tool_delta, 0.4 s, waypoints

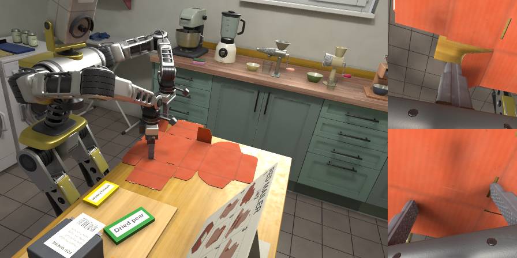R -111 633 998, 1 100 0, 19 0 -98, 100. L -72 595 1230, 0 100 1, -30 1 -95, 0. Base. Camera 648, 5 47 88, 99 -10 0

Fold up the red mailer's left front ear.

R500500513500500500501 L501548487488500501501 B500500500
